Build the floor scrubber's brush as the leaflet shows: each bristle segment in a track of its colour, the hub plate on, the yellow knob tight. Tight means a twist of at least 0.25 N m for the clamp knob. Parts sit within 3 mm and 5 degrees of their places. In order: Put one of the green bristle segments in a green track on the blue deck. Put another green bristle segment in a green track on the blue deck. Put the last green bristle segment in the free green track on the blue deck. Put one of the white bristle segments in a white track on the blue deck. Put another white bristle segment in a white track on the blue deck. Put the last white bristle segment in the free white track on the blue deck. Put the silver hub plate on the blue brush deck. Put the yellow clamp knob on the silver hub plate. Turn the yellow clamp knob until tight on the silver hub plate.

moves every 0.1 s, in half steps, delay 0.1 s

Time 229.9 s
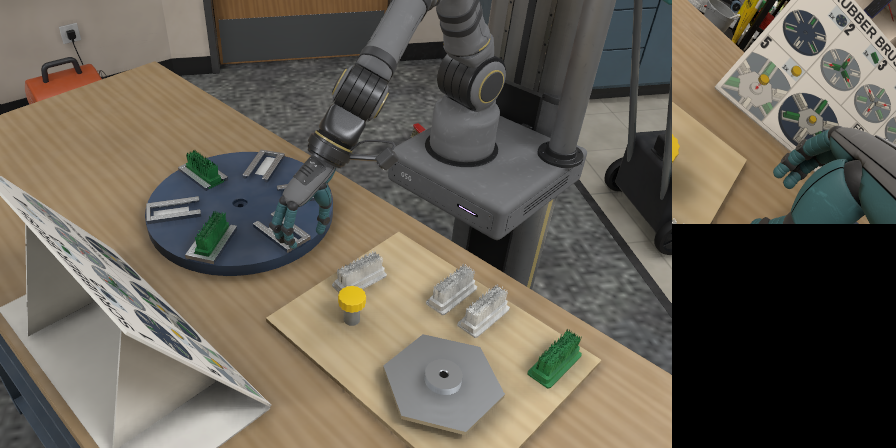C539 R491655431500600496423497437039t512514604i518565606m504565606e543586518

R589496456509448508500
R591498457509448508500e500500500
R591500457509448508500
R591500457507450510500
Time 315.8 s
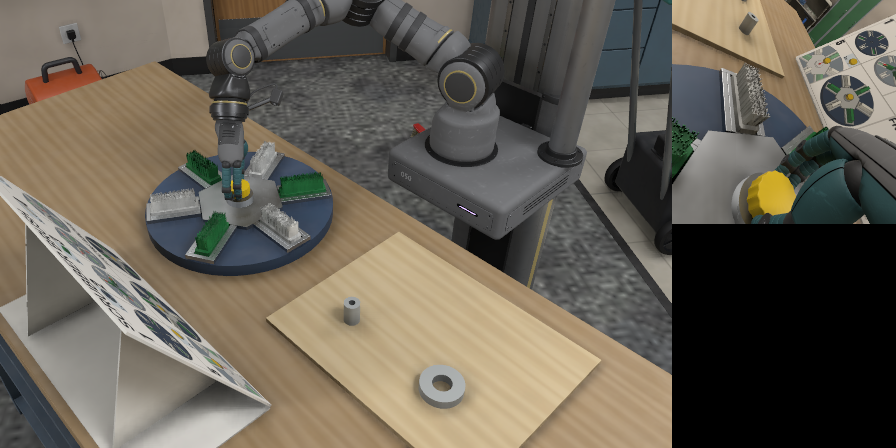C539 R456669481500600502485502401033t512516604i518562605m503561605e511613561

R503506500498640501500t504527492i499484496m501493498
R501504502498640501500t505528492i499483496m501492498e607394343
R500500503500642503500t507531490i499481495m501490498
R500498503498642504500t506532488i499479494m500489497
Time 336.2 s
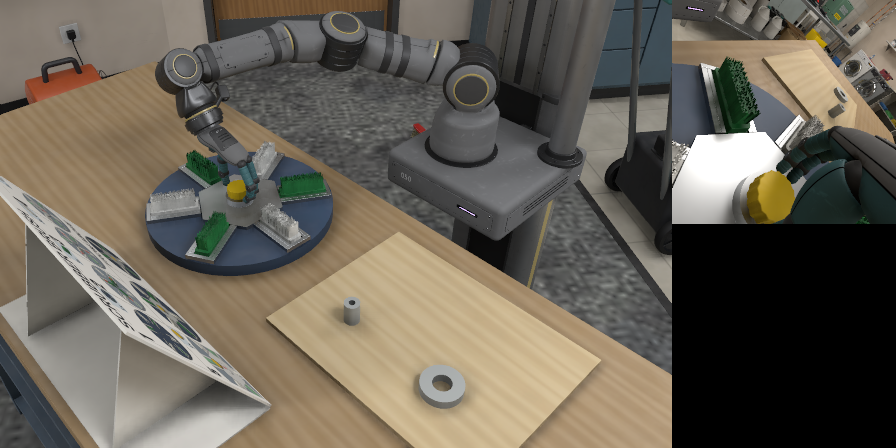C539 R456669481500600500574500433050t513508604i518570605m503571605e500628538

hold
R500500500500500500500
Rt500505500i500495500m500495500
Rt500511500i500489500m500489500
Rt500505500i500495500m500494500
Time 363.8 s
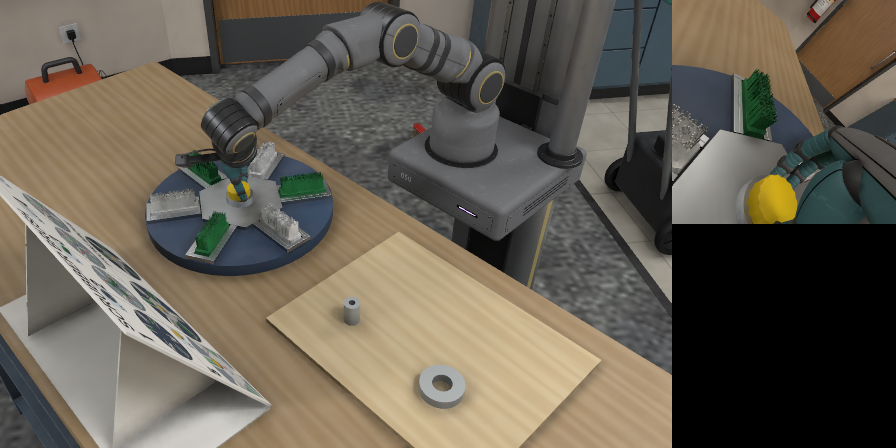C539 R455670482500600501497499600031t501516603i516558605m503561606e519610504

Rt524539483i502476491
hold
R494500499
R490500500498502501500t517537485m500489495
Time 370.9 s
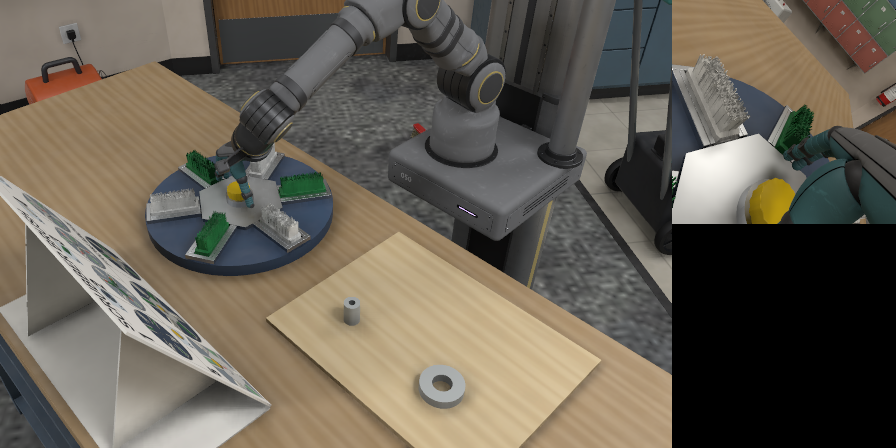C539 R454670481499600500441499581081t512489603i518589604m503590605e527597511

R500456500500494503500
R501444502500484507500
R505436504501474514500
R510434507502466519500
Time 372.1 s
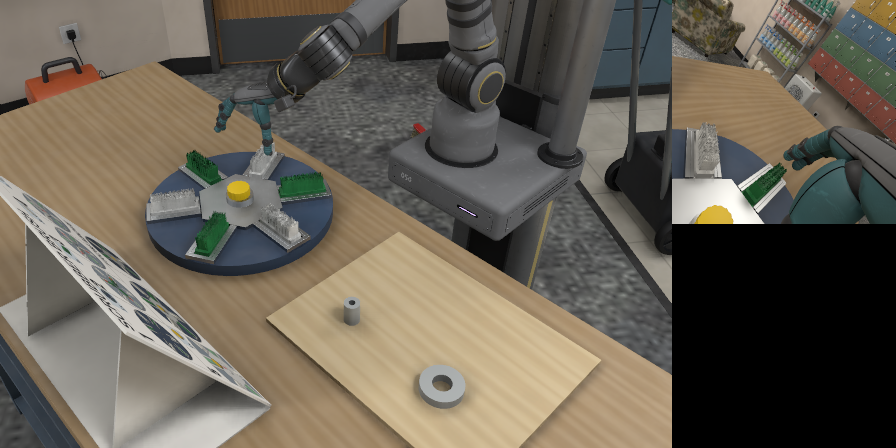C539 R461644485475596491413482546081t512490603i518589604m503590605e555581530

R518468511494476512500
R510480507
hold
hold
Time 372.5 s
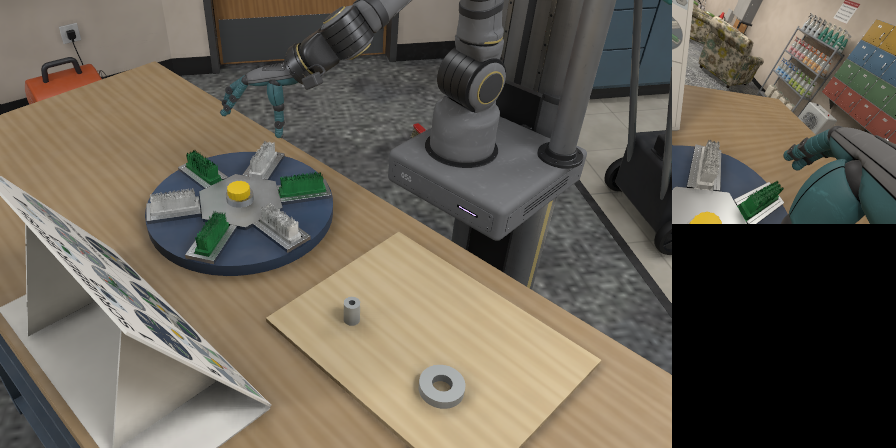C539 R464639486470594484409477535081t512490603i518589604m503590605e561580535

hold
hold
hold
hold
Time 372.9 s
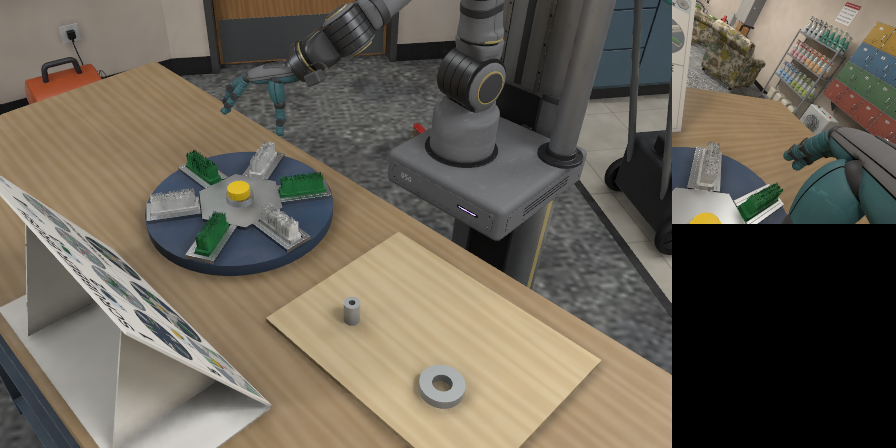C539 R464639486470594484409477535081t512490603i518589604m503590605e561580535

hold
hold
hold
hold
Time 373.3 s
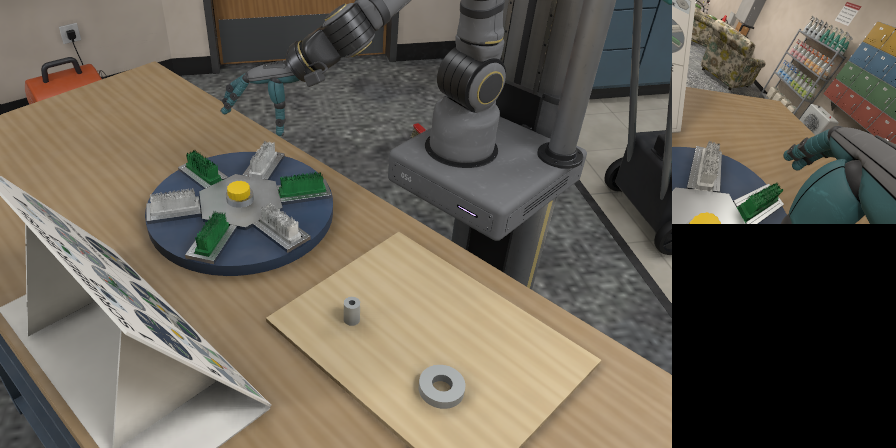C539 R464639486470594484409477535081t512490603i518589604m503590605e561580535

hold
hold
hold
hold
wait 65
done
